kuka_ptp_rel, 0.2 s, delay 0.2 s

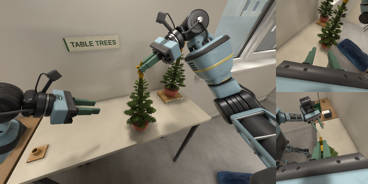R joints 103 29 -31 88 -72 96 -33, 528 -107 1151, -6 82 -57, 100 9 1, 8. L joints 77 32 -26 123 -105 82 -2, 494 85 1028, 34 -74 -58, -91 -42 0, 40. Torso joints 375. Base. Head -13 37. Camera 207 -19 1291, 78 -18 -60, -22 -97 0

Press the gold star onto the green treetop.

R: PTP_REL {A1 -0.23, A2 0.00, A3 -0.06, A4 0.07, A5 -0.12, A6 -0.14, A7 -0.15}
R: GRIP(0.2)
